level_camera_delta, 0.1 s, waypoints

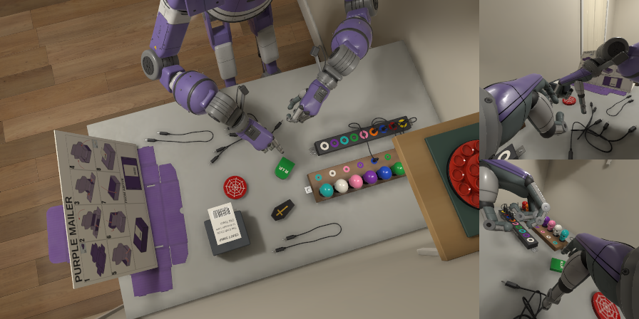R 99 1083 324, 31 95 8, 71 -17 -68, 71, tips 15 -12 123, 15 104 124, 6 44 74, -10 40 66. L 156 1026 393, -59 79 -16, 21 34 91, 10, tips 17 -29 106, 17 -66 107, 6 -43 74, -10 -40 66. Base. Camera 1181, 1 97 23, 100 -1 0

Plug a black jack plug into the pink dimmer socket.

R495502503499500501489t500508501i500491501m500500500r500500500 L500505501503494497499t500501500i500500500m500500500r500500499 B500500500
